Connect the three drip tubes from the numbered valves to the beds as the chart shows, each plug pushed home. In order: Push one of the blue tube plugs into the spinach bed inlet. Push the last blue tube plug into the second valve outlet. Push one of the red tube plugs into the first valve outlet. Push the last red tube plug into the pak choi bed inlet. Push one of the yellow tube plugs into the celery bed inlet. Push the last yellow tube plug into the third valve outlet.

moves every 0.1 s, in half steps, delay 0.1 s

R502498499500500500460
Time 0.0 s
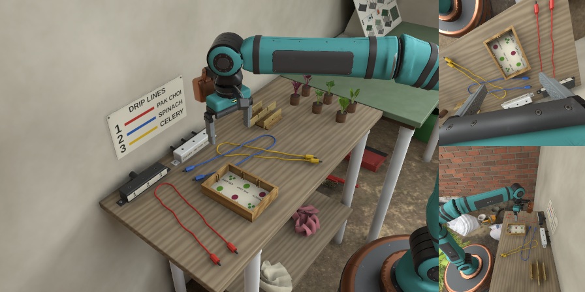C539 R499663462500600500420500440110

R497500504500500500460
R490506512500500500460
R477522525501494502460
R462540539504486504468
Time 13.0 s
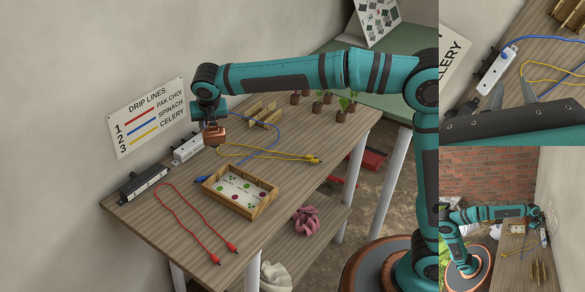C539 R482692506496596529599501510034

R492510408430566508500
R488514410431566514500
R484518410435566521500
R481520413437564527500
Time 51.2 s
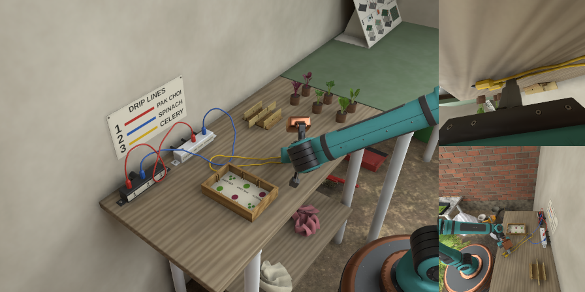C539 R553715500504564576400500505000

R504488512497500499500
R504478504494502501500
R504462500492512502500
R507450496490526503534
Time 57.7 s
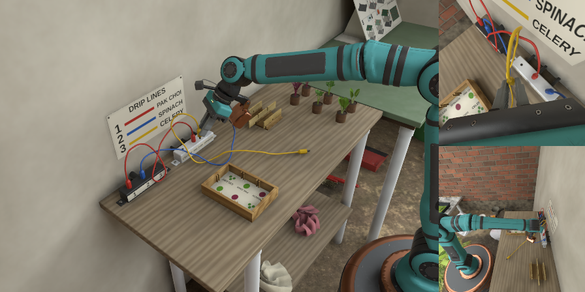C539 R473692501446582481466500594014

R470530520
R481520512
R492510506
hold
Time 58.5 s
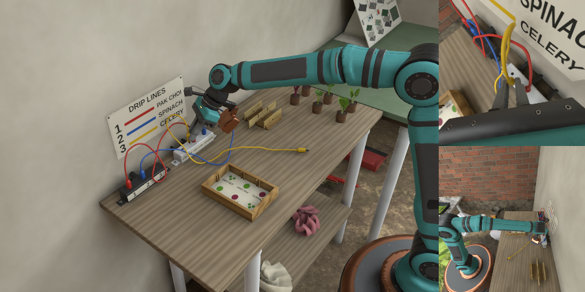C539 R466699506446582481467500594014

hold
hold
hold
hold
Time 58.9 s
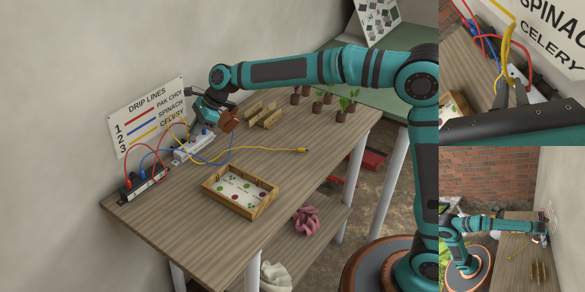C539 R466699506446582481467500594014

hold
hold
R489498496
R479500493
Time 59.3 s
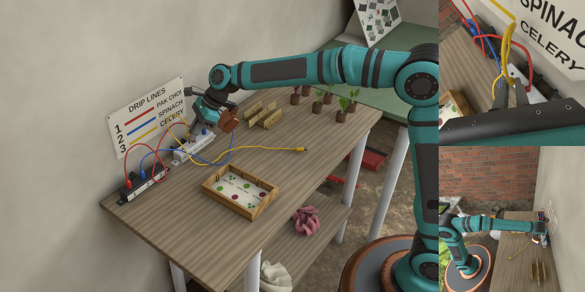C539 R466699506446582481467500594014

R470502490
R471504492
R479506495
R489508496
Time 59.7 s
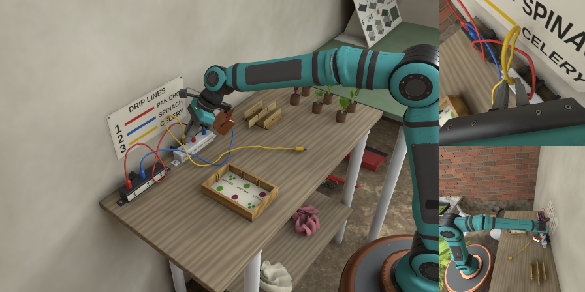C539 R461700504446582481467500594014

R496512497
R501516497
R502518499
R502518499
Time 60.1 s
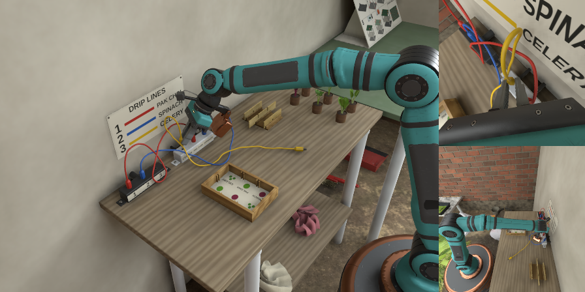C539 R460702504446582481467500594014

R502516499
R502516499
R502520499
R503524501
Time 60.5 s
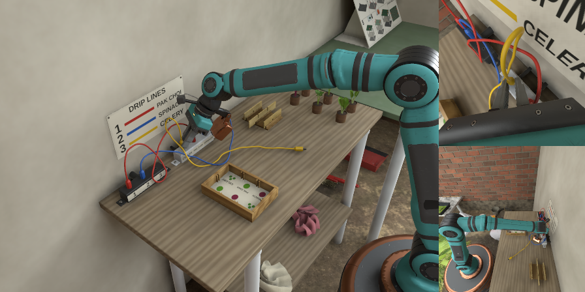C539 R460705504446582481467500594014

R502528499
R502532499
hold
R502524499
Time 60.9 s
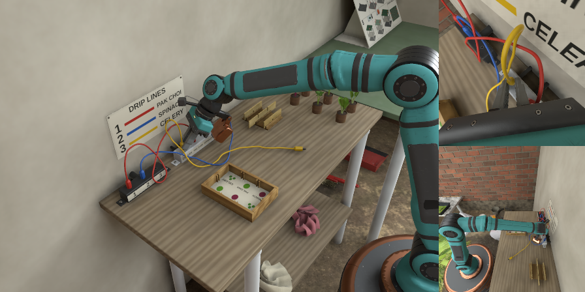C539 R460706504444581481467499594014

R502524499500500496500
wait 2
R502512499
R502502499
R502496499
R502490499
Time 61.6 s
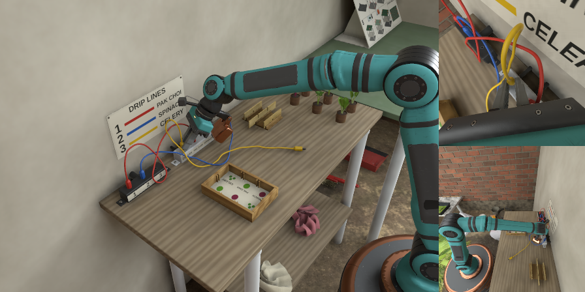C539 R460706504444581481467500594014

hold
hold
hold
hold
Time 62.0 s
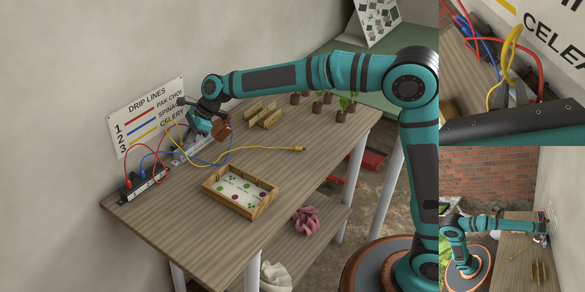C539 R459706504446582481467500594014

R504496498
hold
hold
hold
R502496499
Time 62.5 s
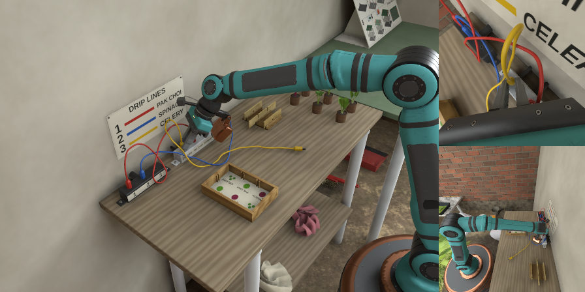C539 R459706504446582481467500594014

hold
hold
hold
R502496499500500500520
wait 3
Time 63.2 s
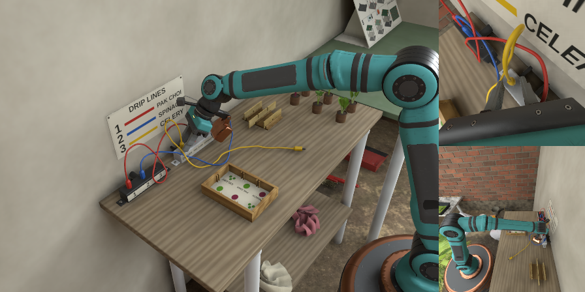C539 R459706504446582481467500594034

hold
hold
R511480504
R521462507
R540438513501500497500
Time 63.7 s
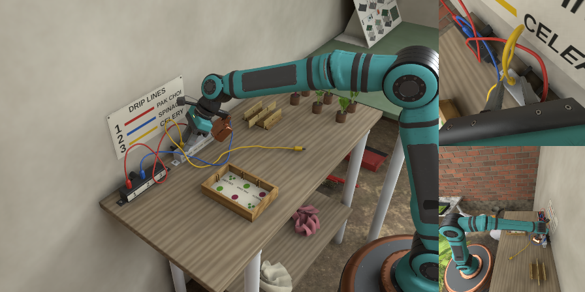C539 R460705504446582481467500594034

R560426517504500491500
R596432517507500479500
R626444515512500465500
R649468513517502453500
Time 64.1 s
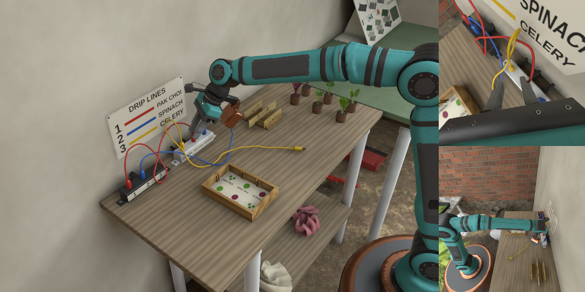C539 R471694507452586483467500594034

R657484509520502445500
R659498505520506441500
R657504504520508436500
R655508501519510435500
